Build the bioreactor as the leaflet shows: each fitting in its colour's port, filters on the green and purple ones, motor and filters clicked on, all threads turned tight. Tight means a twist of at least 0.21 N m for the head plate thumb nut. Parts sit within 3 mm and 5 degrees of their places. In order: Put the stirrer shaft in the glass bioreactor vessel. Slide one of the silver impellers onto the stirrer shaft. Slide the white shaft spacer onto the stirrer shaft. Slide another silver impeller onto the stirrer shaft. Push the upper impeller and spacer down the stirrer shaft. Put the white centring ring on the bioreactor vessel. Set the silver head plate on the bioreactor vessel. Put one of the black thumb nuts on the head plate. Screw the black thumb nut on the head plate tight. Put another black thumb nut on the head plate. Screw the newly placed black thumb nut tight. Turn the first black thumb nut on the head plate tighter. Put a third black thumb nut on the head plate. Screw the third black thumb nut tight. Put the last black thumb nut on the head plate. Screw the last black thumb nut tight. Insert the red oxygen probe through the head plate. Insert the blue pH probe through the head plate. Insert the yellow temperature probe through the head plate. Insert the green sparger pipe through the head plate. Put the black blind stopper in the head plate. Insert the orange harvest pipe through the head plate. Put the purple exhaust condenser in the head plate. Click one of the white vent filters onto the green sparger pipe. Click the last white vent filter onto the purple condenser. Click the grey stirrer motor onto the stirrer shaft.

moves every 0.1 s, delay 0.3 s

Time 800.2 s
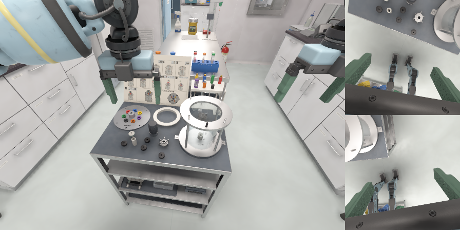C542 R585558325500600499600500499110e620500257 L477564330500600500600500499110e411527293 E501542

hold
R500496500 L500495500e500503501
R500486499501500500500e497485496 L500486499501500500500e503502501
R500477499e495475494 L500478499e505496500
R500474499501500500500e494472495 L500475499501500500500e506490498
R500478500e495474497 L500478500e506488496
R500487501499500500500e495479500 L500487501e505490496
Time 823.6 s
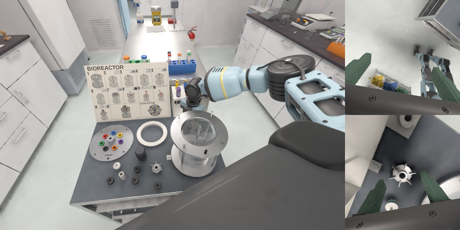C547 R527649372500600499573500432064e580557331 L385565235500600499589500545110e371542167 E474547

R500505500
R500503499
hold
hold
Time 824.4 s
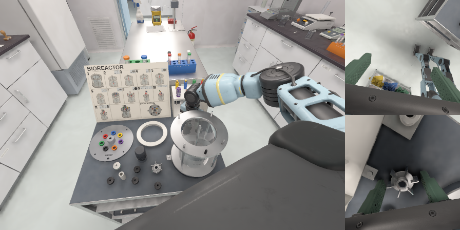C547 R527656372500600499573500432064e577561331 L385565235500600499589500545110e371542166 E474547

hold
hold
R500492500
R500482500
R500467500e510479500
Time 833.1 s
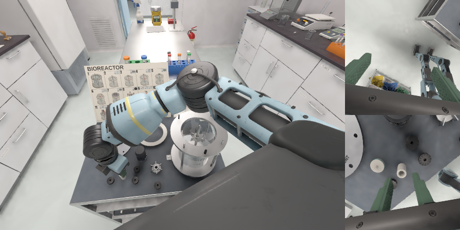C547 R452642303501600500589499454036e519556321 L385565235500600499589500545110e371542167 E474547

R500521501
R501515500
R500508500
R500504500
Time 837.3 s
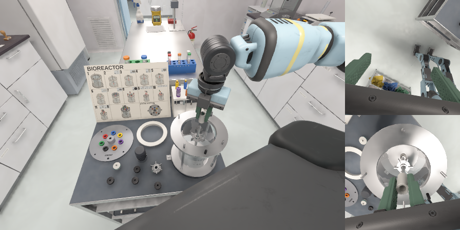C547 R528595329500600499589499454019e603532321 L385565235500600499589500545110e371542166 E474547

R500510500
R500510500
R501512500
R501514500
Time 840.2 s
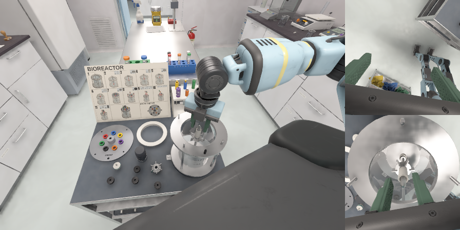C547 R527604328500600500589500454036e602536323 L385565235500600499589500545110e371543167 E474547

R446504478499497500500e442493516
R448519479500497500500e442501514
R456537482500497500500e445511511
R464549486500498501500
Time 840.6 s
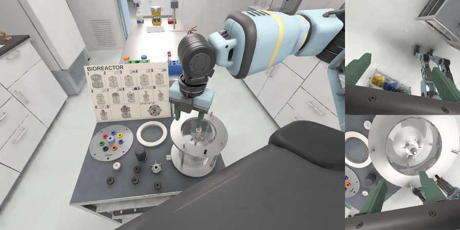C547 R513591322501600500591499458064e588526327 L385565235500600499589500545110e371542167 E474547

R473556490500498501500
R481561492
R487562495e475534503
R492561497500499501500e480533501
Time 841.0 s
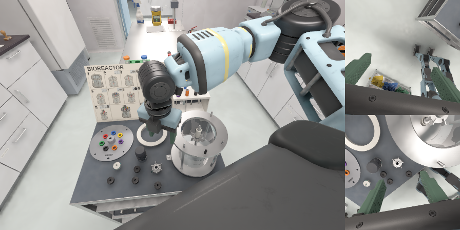C547 R493605315502600500592498461064e564530332 L385565235500600500589500545110e371542167 E474547

R495555498e485533499
R498546499e489529498
R500532499
R500521499
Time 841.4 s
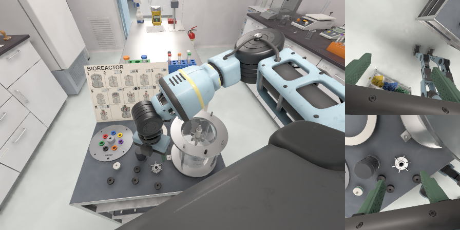C547 R487631312502600500593498462064e552544333 L385565235500600499589500545110e371542166 E474547

R500509501
hold
hold
hold
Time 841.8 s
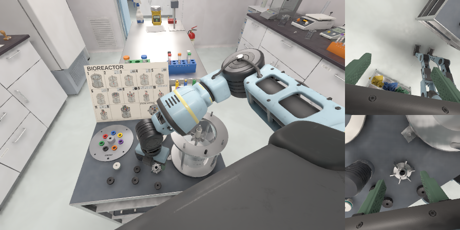C547 R486646312501600500593499463064e548554332 L385564235500600499589500545110e371542166 E474547

Re495493499
Re488483498
Re485477498
R500500499e482476496
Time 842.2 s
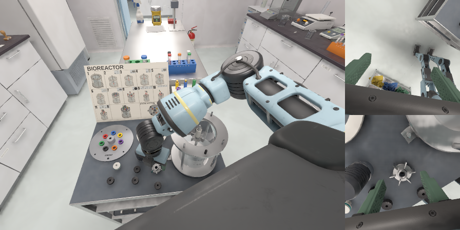C547 R486647312501600500593499463064e549555332 L385565235500600499589500545110e371542166 E474547

R500500499e481476495
Re483479494
R501501500
hold
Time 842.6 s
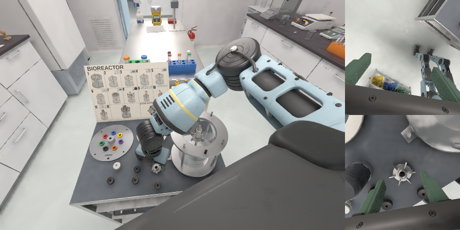C547 R486647312501600500593499463064e543546331 L385565235500600499589500545110e371542167 E474547

hold
hold
hold
R500504500
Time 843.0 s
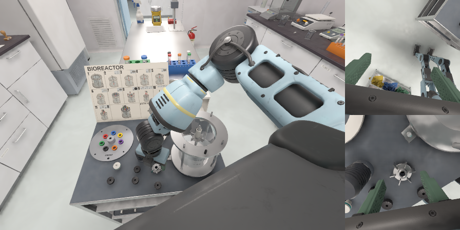C547 R486647312501600500593499462064e539541330 L385565235500600499589500545110e371542167 E474547

R500510501e501512501
R500516501e504522502
R500519501e506527502
R500516500e505522502
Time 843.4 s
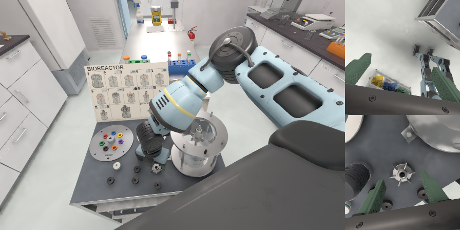C547 R486648312501600500593499462064e538541330 L385565235500600499589500545110e371542167 E474547

R501511500e504516501
R500506500e504511501
Re504508500
hold
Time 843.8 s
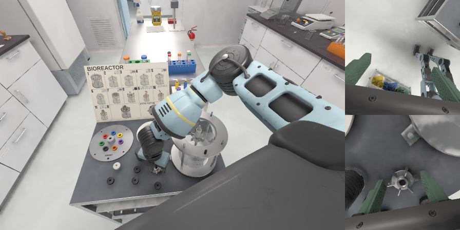C547 R486656312501600500593499463064e541552331 L385565235500600499589500545110e371542166 E474547

R499500500500500500500
hold
R500500500500500500476
hold
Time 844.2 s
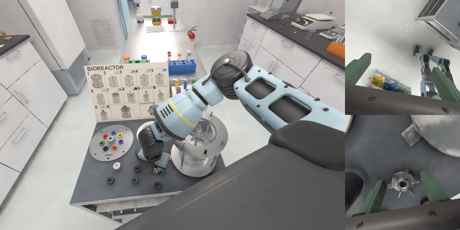C547 R486656312501600500593499462064e542554331 L385565235500600500589500545110e371542167 E474547

hold
hold
hold
hold
hold
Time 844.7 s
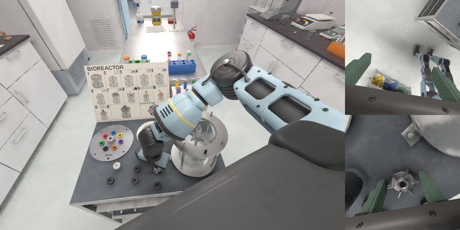C547 R486657312501600500593499462054e542554331 L385565235500600499589500545110e371542167 E474547

hold
R500492500e506501502
R500481500e512499503
R500466500
R499452500
R499444500
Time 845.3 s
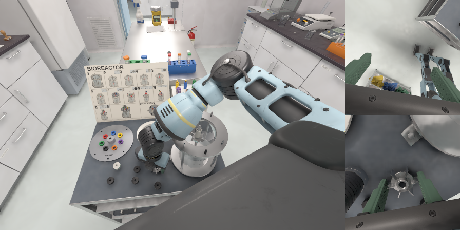C547 R486655312501600500593499463053e543554331 L385565235500600499589500545110e371542166 E474547

R500440500e512462500
R505439502e515462498
R511440506e525466498
R522446512500499499500e535470497
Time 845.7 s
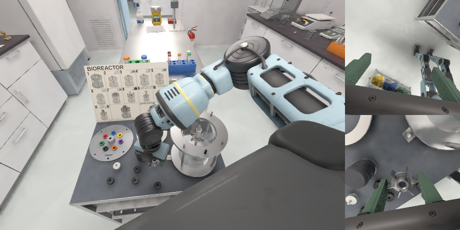C547 R486636312501600500593499463053e549545332 L385565235500600499589500545110e371542166 E474547

R533454518500498499500e545475495
R541461523499497500500e554484493
R546470525499497500500e556491490
R550479527500498499500
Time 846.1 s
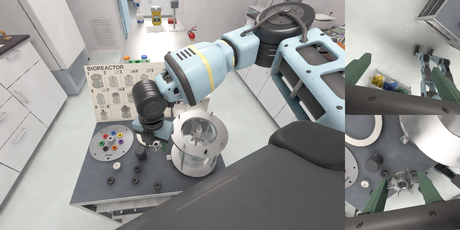C547 R491610314501600500593499463053e560529331 L385565235501600499589500545110e371542167 E474547

R551484528500498499500
R547494525500497499500
R539498522
R527503515500499500500
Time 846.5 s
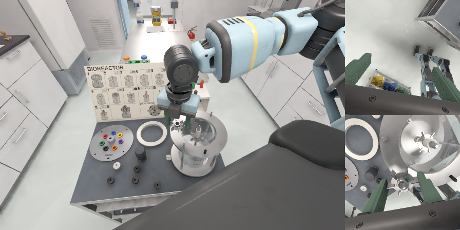C547 R510597325501600500594499467053e584525328 L385565235500600500589500545110e371543167 E474547

R516506509500499500500
hold
R501501501
hold
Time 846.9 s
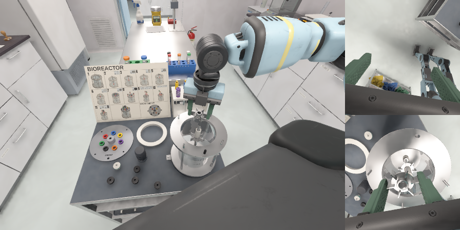C547 R527596334500600499595499470053e601530322 L385565235500600499589500545110e371543167 E474547

R500500500
R500500499
R499501495
R497503491
R496504487e497495501
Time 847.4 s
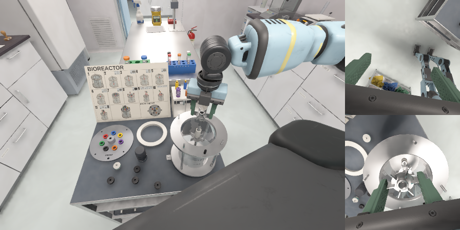C547 R529597335501600499596499471053e603531321 L385565235500600499589500545110e371543167 E474547

R496505484e496496501
R497506488
R499507494
R500509498
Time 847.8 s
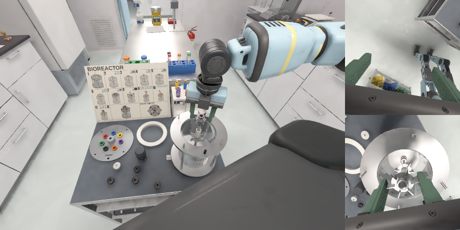C547 R528598331501600499596499471053e602530321 L385565235500600499589500545110e371543167 E474547

R500510499
R500511500
R500511500
R501513500
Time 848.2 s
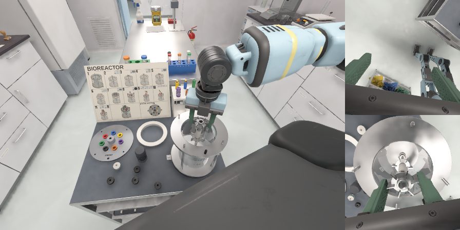C547 R527601328501600499596499471053e601531322 L385565235500600499589500545110e371542166 E474547

R502516500
R502515500
R501513500
hold
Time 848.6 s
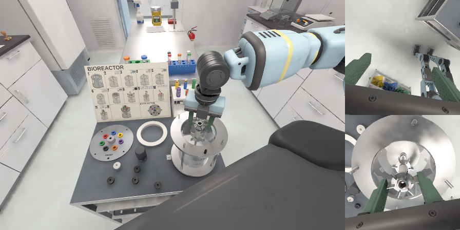C547 R527603328500600500596500471053e601532323 L385565235500600500589500545110e371543167 E474547

hold
R502508500
hold
hold
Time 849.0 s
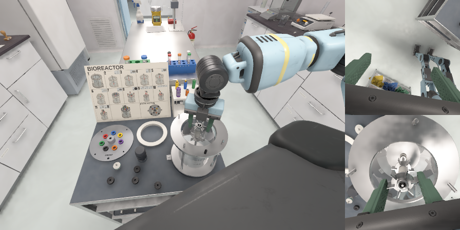C547 R527606328500600500596500471053e601533323 L385565235500600499589500545110e371542167 E474547

R501504499
R500501499500500499511
R499500500
hold
R500499500
R500499500
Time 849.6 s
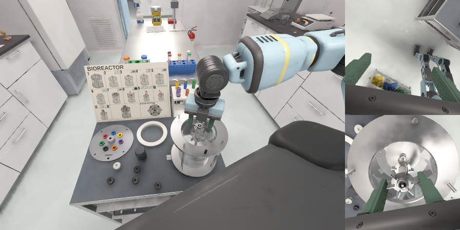C547 R527606328501600500596499471061e601533323 L385565235500600499589500545110e371542166 E474547

R500496500
R500491500
R500488500
R501488501
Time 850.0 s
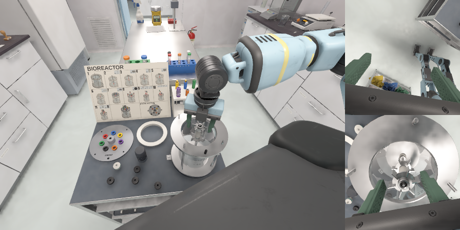C547 R527605328501600500596499471064e600532323 L385565235500600500589500545110e371542167 E474547

R502492504
R503496506
R503499504
hold
